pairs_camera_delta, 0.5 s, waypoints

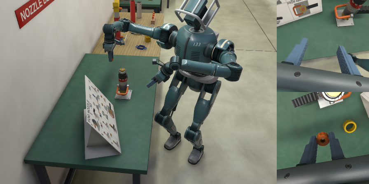R -180 -221 1741, 0 80 61, -18 60 -78, 25. L 74 -56 1513, -57 45 68, 43 -54 72, 62. Base. Camera 1114, -1 -80 -59

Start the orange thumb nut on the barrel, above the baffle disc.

R: position x=+49 y=+31 z=-29 rotation rx=-0.2 ry=-17.1 rz=-13.0 grip=-24 | L: position x=+0 y=+0 z=+0 | base forward=+0 left=+0 turn_left=+0.0
